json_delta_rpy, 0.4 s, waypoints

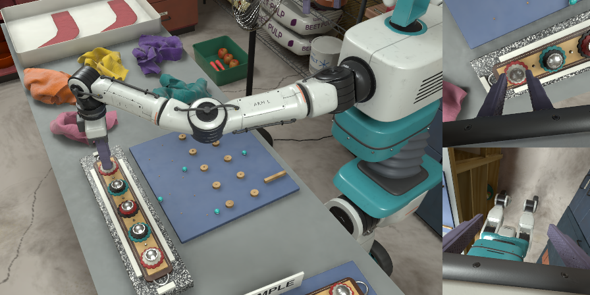R 425 -85 280, -29 12 -95, -2 -99 -12, 128. L 375 725 78, 0 0 -100, -95 32 0, 37. Base. Camera -466 908 923, 59 -40 -71, -56 -83 0

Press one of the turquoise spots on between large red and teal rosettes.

{"right": {"position": {"x": 0.0, "y": 0.2, "z": 0.0}}, "left": {"position": {"x": 0.1, "y": 0.2, "z": 26.1}}, "base": {"forward": -0.2, "left": 0.0, "turn_left": 0.0}}
